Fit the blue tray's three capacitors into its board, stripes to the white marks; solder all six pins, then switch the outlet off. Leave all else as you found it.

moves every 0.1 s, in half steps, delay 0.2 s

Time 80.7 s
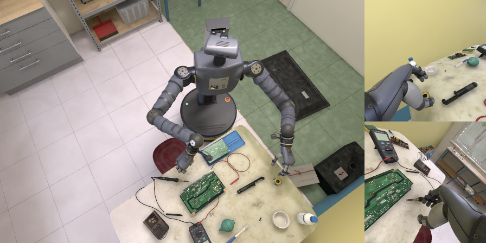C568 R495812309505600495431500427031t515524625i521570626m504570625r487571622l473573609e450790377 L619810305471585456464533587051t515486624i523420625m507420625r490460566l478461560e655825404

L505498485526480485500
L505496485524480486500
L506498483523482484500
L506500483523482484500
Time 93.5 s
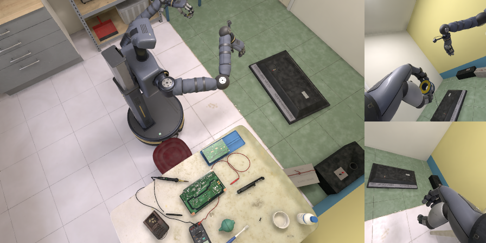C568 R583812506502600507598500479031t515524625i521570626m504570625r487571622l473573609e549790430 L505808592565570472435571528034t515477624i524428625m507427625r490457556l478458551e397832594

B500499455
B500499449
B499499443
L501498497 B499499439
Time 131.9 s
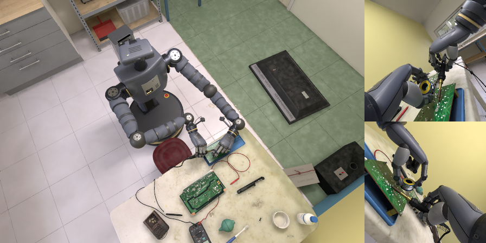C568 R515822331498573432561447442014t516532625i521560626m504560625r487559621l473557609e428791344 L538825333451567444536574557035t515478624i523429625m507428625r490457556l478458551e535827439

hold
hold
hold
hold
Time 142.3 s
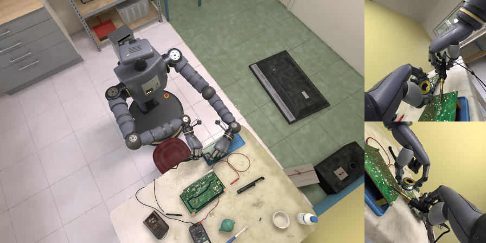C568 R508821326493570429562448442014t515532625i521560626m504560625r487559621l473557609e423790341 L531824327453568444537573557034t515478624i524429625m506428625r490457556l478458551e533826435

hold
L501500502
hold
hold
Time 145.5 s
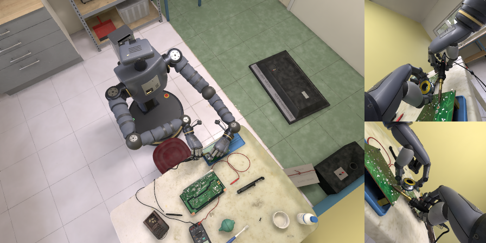C568 R508821326493570429562448442014t515532625i521560626m504561626r488559622l473557609e423790341 L531825328453568444537573557034t515478624i524429625m506428625r490457556l478458551e533827436

hold
hold
R500500500 Lt501483496i498506499m501508497
hold
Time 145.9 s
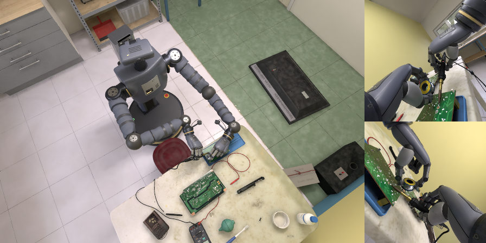C568 R508821326493570429562447442014t515532625i521560626m504561626r488559622l473557609e423790341 L531825328453568444537573557034t515478624i524429625m506428625r490457556l478458551e533827436

hold
hold
hold
hold
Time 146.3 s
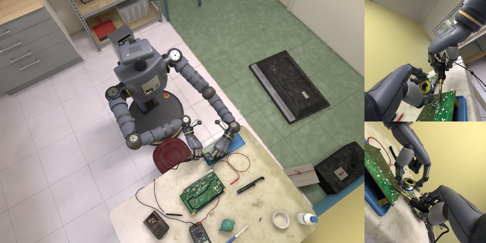C568 R508821326493570429562448442014t515532625i521560626m504561626r488559622l473557609e423790341 L531825328453568444537573557035t515478624i523429625m507428625r490457556l478458551e533827436

hold
hold
hold
Rt500518494m500497498
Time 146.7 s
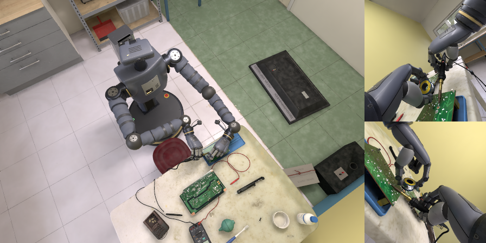C568 R508821326493570429562448442014t515532625i521560626m504561626r488559622l473557609e423790341 L531825328453568444537573557035t515478624i523429625m507428625r490457556l478458551e533827436

hold
hold
hold
hold
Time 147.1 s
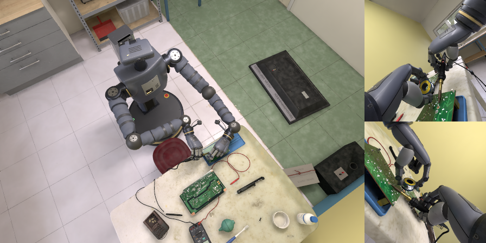C568 R508821326493570429562448442014t516532625i521560626m504560625r488559622l473557609e423790341 L531825328453568444537573557035t515478624i523429625m507428625r490457556l478458551e533827436

hold
hold
hold
hold
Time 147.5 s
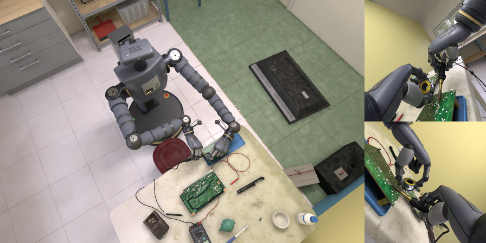C568 R508821326493570429562448442014t516532625i521560626m504560625r488559622l473557609e423790341 L531825328453568444537573557035t515478624i523429625m507428625r490457556l478458551e533827436

hold
hold
hold
hold
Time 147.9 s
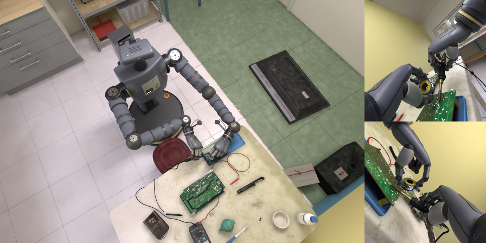C568 R508821326493570429562448442014t516532625i521560626m504560625r488559622l473557609e423790341 L531825328453568444537573557035t515478624i523429625m507428625r490457556l478458551e533827436

hold
hold
hold
hold
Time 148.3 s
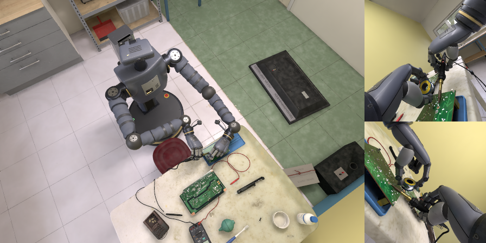C568 R508821326493570429562448442014t516532625i521560626m504560625r488559622l473557609e423790341 L531825328453568444537573557035t515478624i523429625m507428625r490457556l478458551e533827436

hold
hold
hold
hold
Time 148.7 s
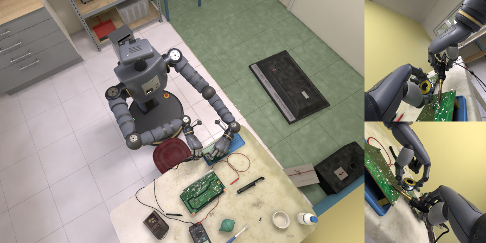C568 R508821326493570429562448442014t516532625i521560626m504560625r488559622l473557609e423790341 L531825328453568444537573557035t515478624i523429625m507428625r490457556l478458551e533827436

Lt500483496m499507498
hold
hold
hold
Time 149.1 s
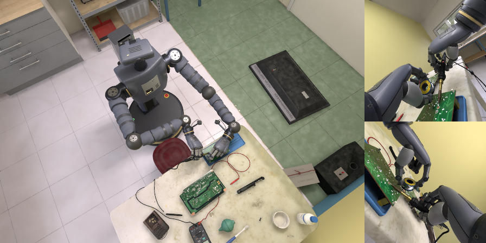C568 R508821326493570429562448442014t516532625i521560626m504560625r488559622l473557609e423790341 L531825328453568444537573557035t515478624i523429625m507428625r490457556l478458551e533827436

R500500500 L498500501
hold
L499500503
hold
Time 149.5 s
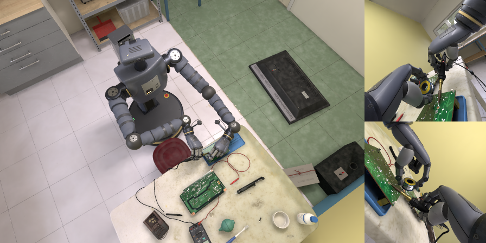C568 R508821326493570429562448442014t516532625i521560626m504560625r488559622l473557609e423790341 L530825328453568444537573557035t514478624i523429625m506428625r490457556l478458551e533827436

hold
hold
hold
hold
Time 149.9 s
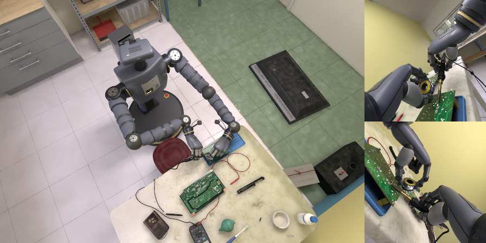C568 R508821326493570429562448442014t516532625i521560626m504560625r488559622l473557609e423790341 L530825328453568444537573557035t514478624i523429625m506427625r490457556l478458551e533827436

hold
R500500500
hold
hold
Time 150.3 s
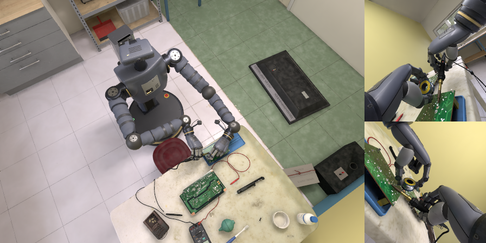C568 R508821326493570429562448442014t516532625i521560626m504560625r488559622l473557609e423790341 L530825328453568444537573557035t514478624i523429625m506427625r490457556l478458551e533827436

hold
hold
hold
hold
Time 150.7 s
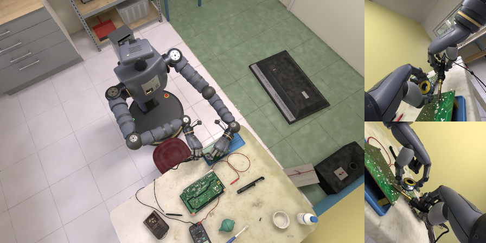C568 R508821326493570429562448442014t516532625i521560626m504560625r488559622l473557609e423790341 L530825328453568444537573557035t514478624i523429625m506427625r490457556l478458551e533827436

Lt502483496m500508498
hold
hold
hold
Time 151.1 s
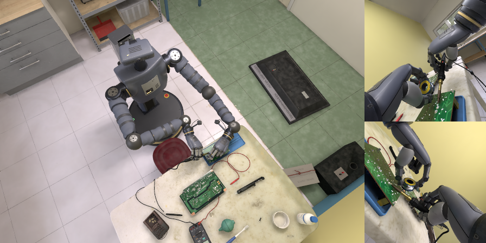C568 R508821326493570429562448442014t516532625i521560626m504560625r488559622l473557609e423790341 L530825328453568444537573557035t514478624i523429625m506427625r490457556l478458551e533827436

hold
hold
hold
hold
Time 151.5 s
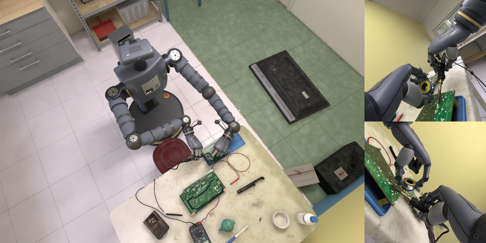C568 R508821326493570429562448442014t516532625i521560626m504560625r488559622l473557609e423790341 L530825328453568444537573557035t514478624i523429625m506427625r490457556l478458551e533827436

hold
hold
hold
hold
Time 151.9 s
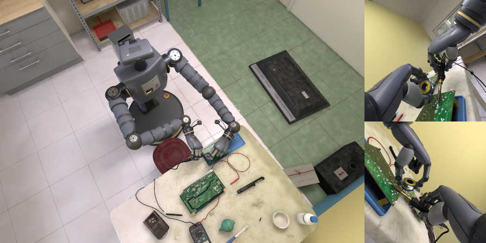C568 R508821326493570429562448442014t516532625i521560626m504560625r488559622l473557609e423790341 L530825328453568444537573557035t514478624i523429625m506427625r490457556l478458551e533827436

hold
hold
hold
hold
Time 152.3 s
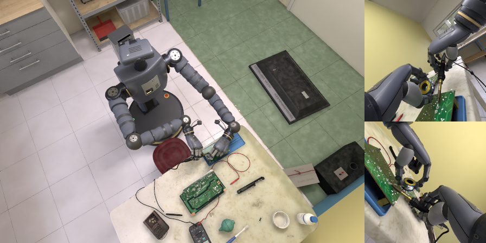C568 R508821326493570429562448442014t516532625i521560626m504560625r488559622l473557609e423790341 L530825328453568444537573557035t514478624i523429625m506427625r490457556l478458551e533827436

hold
hold
hold
hold
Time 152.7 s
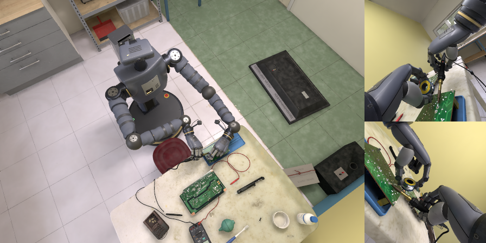C568 R508821326493570429562448442014t516532625i521560626m504560625r488559622l473557609e423790341 L530825328453568444537573557035t514478624i523429625m506427625r490457556l478458551e533827436

hold
hold
R479484496 L502480499
R456470491m500498500r500498499e455478482 L503462505500498500500
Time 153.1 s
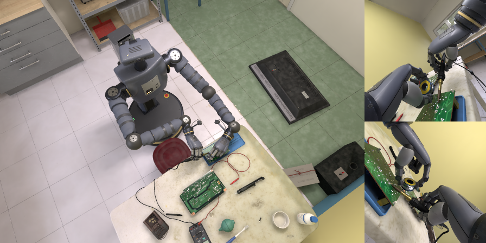C568 R508821326493570429562448442014t516532625i521560626m504560625r488559622l473557609e423790341 L530825328453568444537573557035t514478624i523429625m506427625r490457556l478458551e533827436

R427468477e433476476 L500458532499494498500
R409480467e410486471 L497466564498490497500
R409486462502502499500e408494477 L498472584498486497500
R418492462505506497500e414498483 L496474593496486498500e540534606
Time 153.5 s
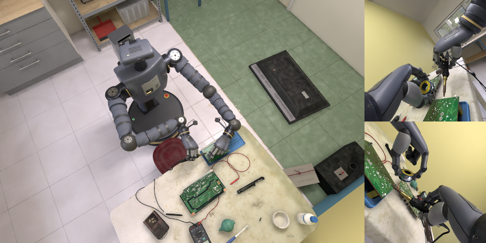C568 R497816322493570429562447442014t516532625i521561626m504561625r488559621l473557609e409786336 L531818332455568442536573558035t515478624i523428625m506427625r490457556l478458551e537830444

R436496465511510496500e437502490 L493474596496486498500e534524607
R453500467517516493500e458504494 L493472596496486498500e527514602
R470506469522520490500 L492472595496486498500e521508601
R481512472525522488500 L493476587496488498500e517500594
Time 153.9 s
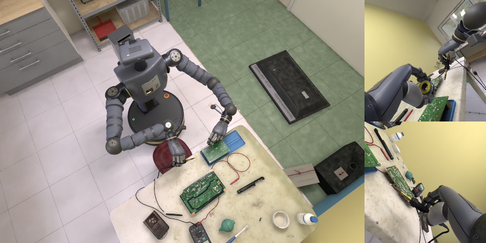C568 R481815315492575434557449435014t516532625i521561626m504561626r488559621l473557609e394787333 L530812352464568436531573560035t515478624i523428625m506427625r490457556l478458551e545835467

R487512473525524488500 L494484554
R487512470525524488500 L497494518
R487514469527524487500
R487516469527524487500
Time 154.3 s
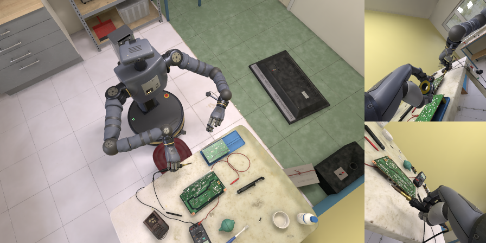C568 R476818309489587451540459418014t516532625i521560626m504561626r488559621l473557609e393789333 L529808367470567432528574561035t515478624i523428625m506427625r490457556l478458551e547835480

R487512473525524488500
R487512473525524488500
R486514471527524487500
R485514470527524487500
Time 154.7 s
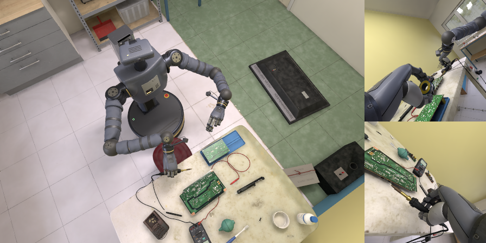C568 R474822303491595472520474406014t516532625i521560626m504561626r488560622l473557609e392792333 L529808367469567432528574561035t515478624i523428625m506427625r490457556l478458551e547835480

R486516471525524488500
R486520476524522489500t499517494m501497498e496504500
R490536483518516492500
R493550488510510494500
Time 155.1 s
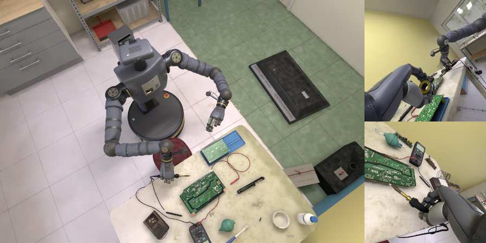C568 R471826298498600493501493400014t515532625i521560626m504561626r487560622l473557609e392794333 L529808367469567432528574561035t515478624i523428625m506427625r490457556l478458551e547835480

R497558495
R499552498502502499500t500513496i500491497m500498499r500498499
R501534502t500505499i500497499m500499500r500499500
R500516500t500499500i500501500m500501500r500501500l500501500 Lt503483496i500506499
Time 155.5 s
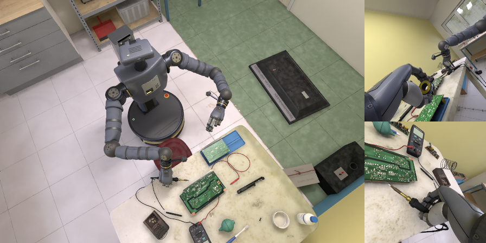C568 R470837296501600500494500400014t515532625i521560626m504561625r487560622l473557609e391799333 L529808367469567433528574561035t515478624i523428625m506427625r490457556l478458551e547835480

Rt500498500i500502500m500502500r500502500l500503500
Rt500497500i500504500m500504500r500504500l500504500
Rt500496500i500504500m500505500r500505500l500505500 L500500500
R500496500t500492500i499511500m500508500r500509500l500510500
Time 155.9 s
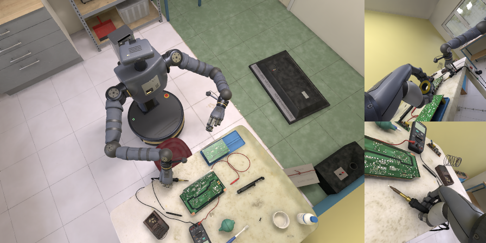C568 R470840296501600500494501400018t515529625i522562626m504562625r487561622l473558609e391800333 L529808367469567432528574561035t516477624i523428625m506427625r490457556l478458551e547835480

R501478502t500491499i499511499l500509500
R497456502t500496499i499506499r500505500l500510500
R482448506500504496500i500501500
R464454509502510492500t500502500i500498500e462480499
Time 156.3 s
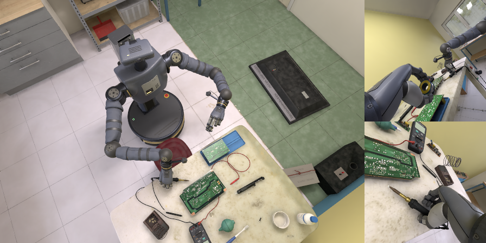C568 R470837296501600501494501400035t515521624i521573625m504570625r487570622l473569609e391798333 L529808367469567433528574561035t516477624i523428625m506427625r490457556l478458551e547835480

R436470514504518484500 L500498500500498500500t500483496i499507499
R414486519506524478500i500499500
R402494522507526475500 L498500501
R400496523507528475500
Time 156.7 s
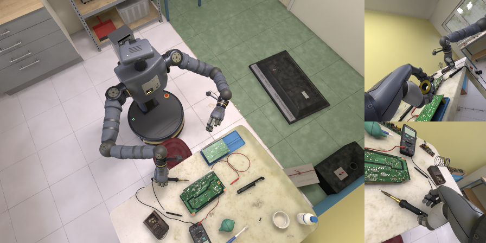C568 R460829298511599502484503401034t515522624i521571625m504571625r487571622l473573609e377797333 L530808367470567432527574561035t516477624i523428625m506427625r490457556l478458551e547835480

R400498523508528474500
R404502521508528474500
R408506516508528474500
R412512511507528475500
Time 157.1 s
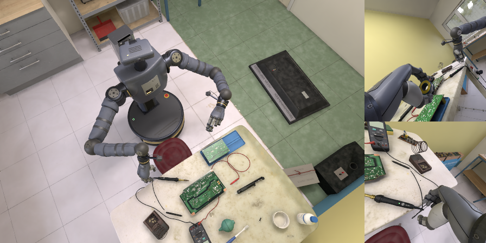C568 R439828303530595502466513407033t515523624i521571625m504571625r487571622l473573609e353799340 L529808367470567432527574561035t515477624i523428625m506427625r490457556l478458551e547835480

R416520507507528475500
R422526501507526475500
R427532494508526474500
R431538489508528474500
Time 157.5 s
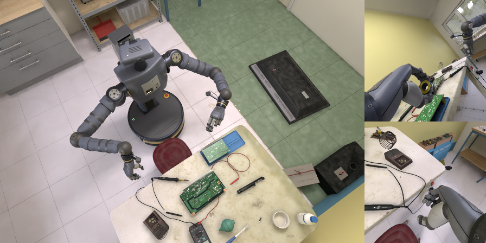C568 R421831305548588498450525417033t515523624i521571625m504571625r487571622l473573609e332797353 L529808367470567432527574561035t515477624i523428625m506427625r490457556l478458551e547835480

R435544484507528475500
R440550479506528474500
R442556476506528474500
R446558474507528475500
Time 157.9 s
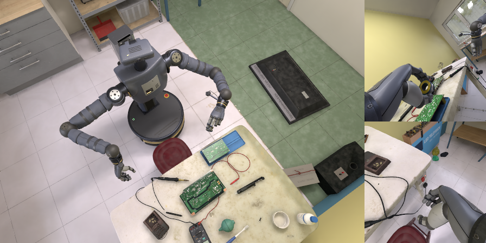C568 R407840302563577491441540430033t515523624i521571625m504571625r487571622l473573609e321793366 L529808367470567432527574561035t515477624i523428625m506427625r490457556l478458551e547835480

R447560473507528475500e483496523
R449560472507528475500
R452558468506528474500
R458560464507528475500
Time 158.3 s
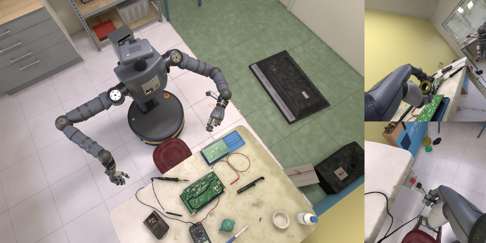C568 R396852295574564480437556446033t515523624i521571625m504571625r487571622l473573609e317791372 L529808367470567432527574561035t515477624i523428625m506427625r490457556l478458551e547835480

R471560450507528475500
R486562436507528475500
R498562425507528475500
R505558425505526476500
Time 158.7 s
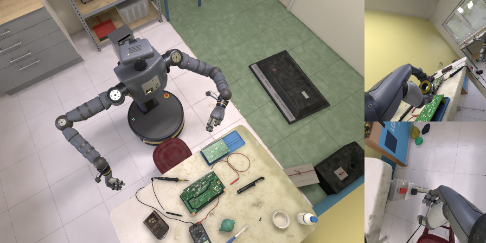C568 R388865285580550466440570462033t515523624i521571625m504571625r487571622l473573609e320793367 L529808367470567432527574561035t515477624i523428625m506427625r490457556l478458551e547835480

R507536452504518486500
hold
hold
hold
